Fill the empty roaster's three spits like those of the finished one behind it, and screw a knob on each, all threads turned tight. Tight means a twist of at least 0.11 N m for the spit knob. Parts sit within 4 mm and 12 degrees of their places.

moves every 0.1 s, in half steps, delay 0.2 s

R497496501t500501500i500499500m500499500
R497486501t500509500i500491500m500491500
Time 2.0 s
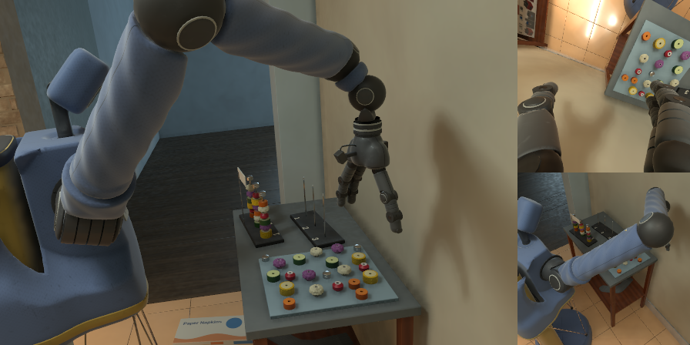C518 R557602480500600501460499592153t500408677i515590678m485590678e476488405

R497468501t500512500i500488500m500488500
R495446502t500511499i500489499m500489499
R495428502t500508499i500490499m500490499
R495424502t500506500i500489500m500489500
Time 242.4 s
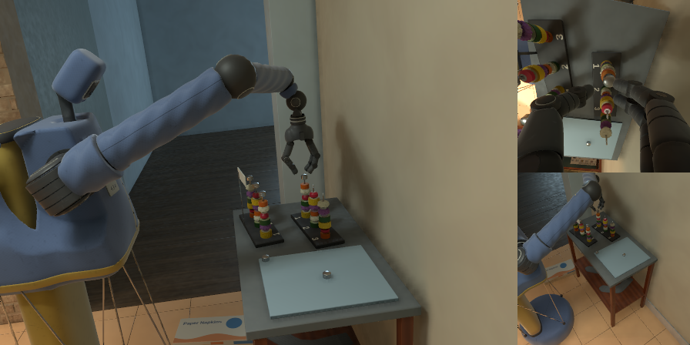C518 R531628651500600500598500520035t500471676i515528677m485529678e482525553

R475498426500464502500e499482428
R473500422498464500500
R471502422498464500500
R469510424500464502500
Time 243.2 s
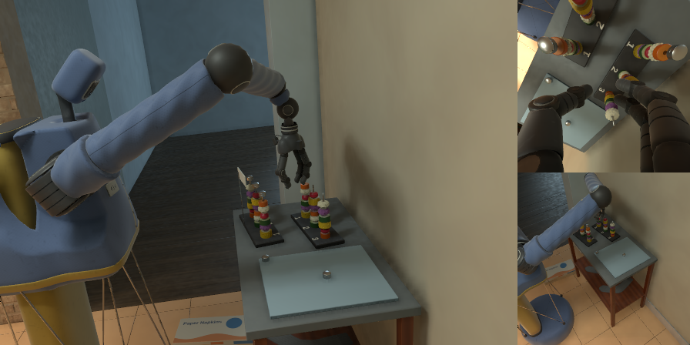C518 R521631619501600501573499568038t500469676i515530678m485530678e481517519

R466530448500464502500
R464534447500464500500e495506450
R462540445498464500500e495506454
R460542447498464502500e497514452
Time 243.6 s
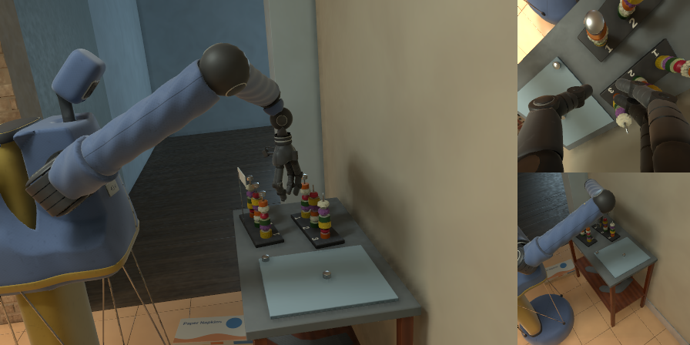C518 R514637607500600500552499585038t500469676i515530678m485530678e480518506

R460544447500464502500e497518452
R460544447500464500500
R460542447500464500500
R460544447498464502500
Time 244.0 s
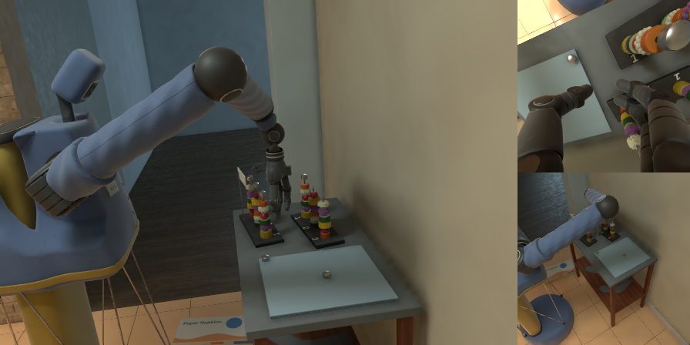C518 R506646594500600500526500596038t500469676i515530678m485530678e478519495

R460544447498464502500
R459542449500466502500e493516455
R463536453500470500500
R472526466500476500500
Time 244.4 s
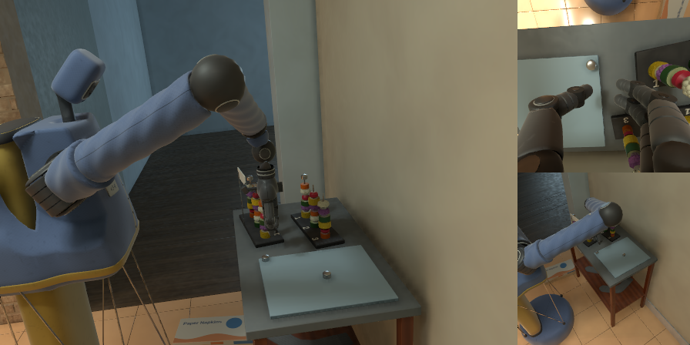C518 R497657582500600500498500600038t500469676i515530678m485530678e477523485

R483516479498486500500
R493506491498494500500
R496500500
hold
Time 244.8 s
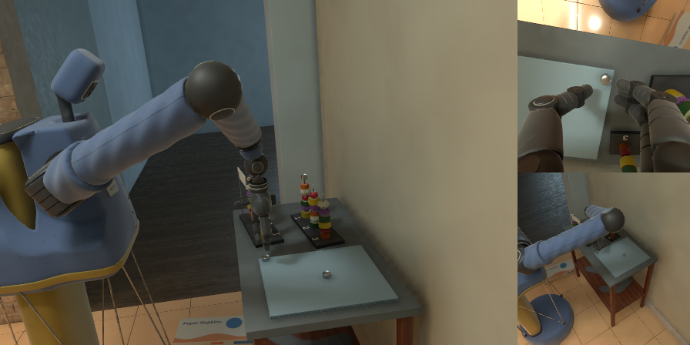C518 R491663573500600500480500598038t500469676i515530678m485530678e476525478

hold
hold
R498518502
R498538502
R498548502
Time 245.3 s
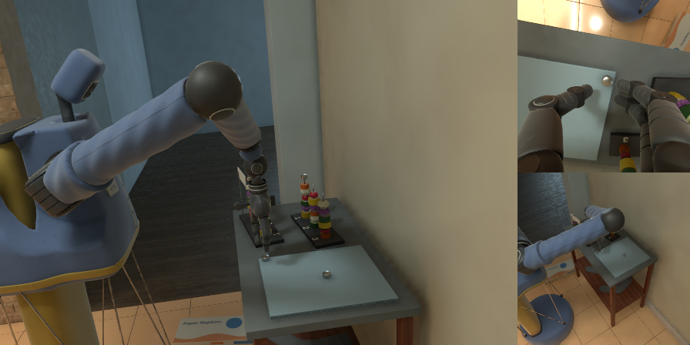C518 R491664573500600500480500598038t500469676i515530678m485530678e476525478

R498548502t500504500i500496500m500495499e518532507
R498538502t500511500i500488500m500487499
R496524502500498500500t500511500m500488500
Rt500502500i500498500m500498500
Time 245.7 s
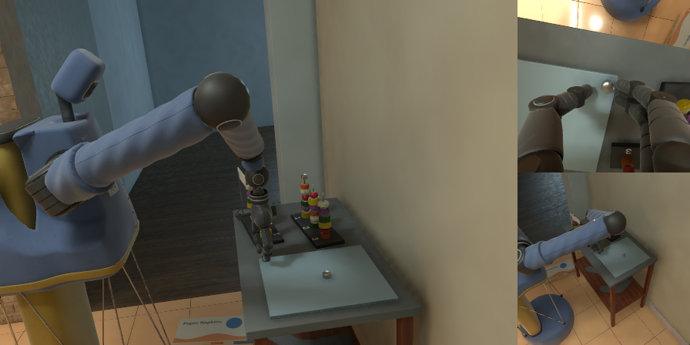C518 R491674573500600500480500598036t500470676i515529678m485529678e480532480

R498502500t500506498i500495499m500495499
Rt500510496i500492497m500492497
Rt500513495i500490497m500490497
Rt500511496
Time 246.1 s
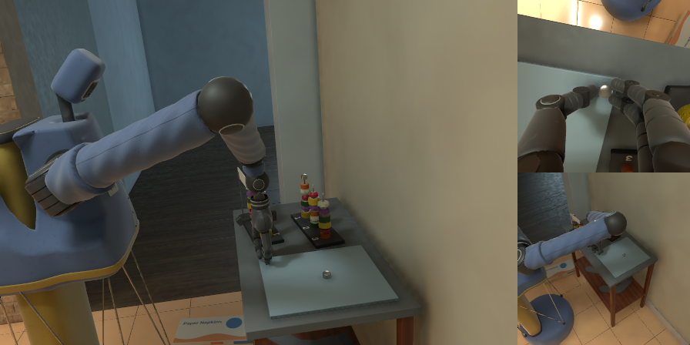C518 R491677573500600500479500598018t500479676i515520677m485519678e481534480

hold
Ri500491498
hold
hold
R498476502
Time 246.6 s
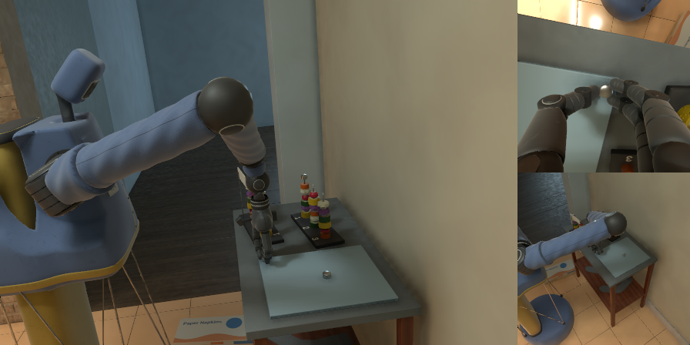C518 R491677573500600500479500598013t500482675i515518677m485517677e481534480

R500452504
R505440510e484464499
R509440519500498500500e486464505
R513452521500488500500e489472507
